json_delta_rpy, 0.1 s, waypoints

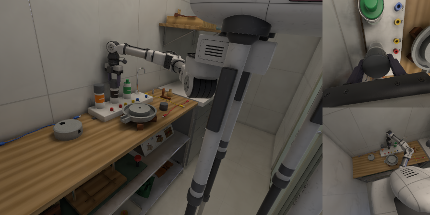R 842 -109 973, 0 0 -100, -99 -12 0, 58. Base. Camera 29 607 1325, 47 -77 -43, -82 -56 10

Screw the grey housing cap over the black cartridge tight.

{"arm": {"position": {"x": 0.4, "y": 0.1, "z": 0.5}, "rotation": {"roll": 0.0, "pitch": 0.0, "yaw": 0.8}, "grip": 0.63}, "base": {"forward": -0.1, "left": 0.0, "turn_left": 0.0}}
